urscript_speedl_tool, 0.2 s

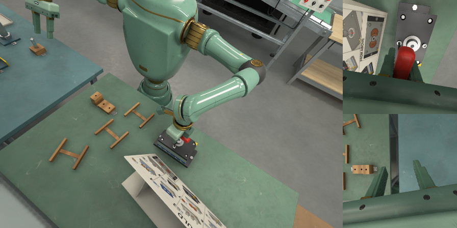R -462 487 671, -18 88 -43, -92 0 39, 51. L 109 619 297, 0 100 1, 64 -1 77, 20. Base. Camera 798, 12 83 55, 99 -14 0

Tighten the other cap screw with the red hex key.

speedl(in_tool([0.000, 0.000, 0.000, 0.00, 0.00, 0.00]), a=5) # right
rq_move(138) # right
speedl(in_tool([-0.002, 0.013, 0.000, 0.00, -0.03, 2.06]), a=5) # left
rq_move(254) # left
set_base([0.000, 0.000, 0.00])
